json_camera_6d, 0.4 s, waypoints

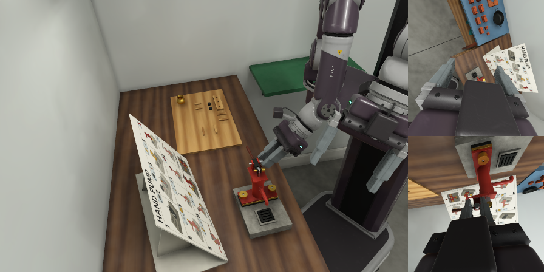R 181 70 902, -63 67 39, 22 63 -74, 21. L 243 58 532, -35 86 38, -89 -44 16, 94. Base. Camera 815, -8 -75 -66
{"right": {"position": [0.181, 0.070, 0.902], "rotation": [0.746, 0.385, 0.543, 0.216, 0.632, -0.745], "gripper": 0.021}, "left": {"position": [0.243, 0.058, 0.532], "rotation": [-0.301, 0.279, -0.912, -0.886, -0.436, 0.159], "gripper": 0.094}, "base": [0.000, 0.000, 0.000]}

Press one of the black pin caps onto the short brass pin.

{"right": {"position": [0.199, 0.065, 0.909], "rotation": [0.746, 0.382, 0.546, 0.216, 0.637, -0.740], "gripper": 0.021}, "left": {"position": [0.243, 0.059, 0.532], "rotation": [-0.302, 0.279, -0.912, -0.886, -0.435, 0.160], "gripper": 0.094}, "base": [0.000, 0.000, 0.000]}
